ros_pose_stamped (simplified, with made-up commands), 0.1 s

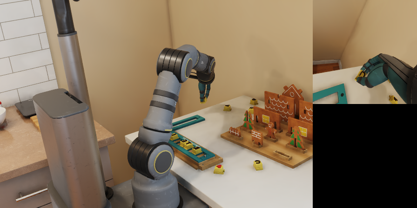R 487 341 77, -8 20 -98, 79 61 7, 17, tips 13 25 104, 18 54 105, 4 54 105. Base. Camera -358 -873 618, 43 83 -35, 86 -50 -12
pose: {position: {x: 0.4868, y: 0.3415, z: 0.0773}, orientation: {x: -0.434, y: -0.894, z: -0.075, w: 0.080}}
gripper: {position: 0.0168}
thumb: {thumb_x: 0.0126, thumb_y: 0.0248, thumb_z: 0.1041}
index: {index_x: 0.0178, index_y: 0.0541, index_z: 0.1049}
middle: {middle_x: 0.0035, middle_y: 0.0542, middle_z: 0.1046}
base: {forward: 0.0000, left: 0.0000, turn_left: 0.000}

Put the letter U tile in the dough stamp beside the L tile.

pose: {position: {x: 0.4461, y: 0.3147, z: 0.0976}, orientation: {x: -0.228, y: -0.971, z: -0.053, w: 0.046}}
gripper: {position: 0.0019}
thumb: {thumb_x: 0.0142, thumb_y: 0.0426, thumb_z: 0.0985}
index: {index_x: 0.0172, index_y: 0.0421, index_z: 0.1011}
middle: {middle_x: 0.0039, middle_y: 0.0481, middle_z: 0.1022}
